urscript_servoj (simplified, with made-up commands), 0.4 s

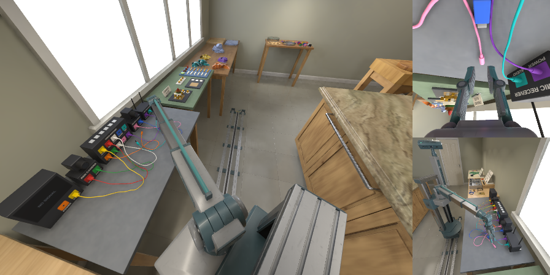R joints 21 87 208 208 -11 -60 22, 955 -382 68, 38 -32 -87, 64 77 0, 23. Torso joints 655. Base. Camera 7 109 805, 45 -52 -73, -76 -65 0
servoj([0.3613, 1.5254, 0.208, 0.208, -0.1929, -1.0401, 0.3883])
rq_move(195)
set_torso([0.655])
set_base([0.000, 0.000, 0.0000])

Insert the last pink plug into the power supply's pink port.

servoj([0.3716, 1.4992, 0.215, 0.215, -0.1677, -1.0029, 0.3521])
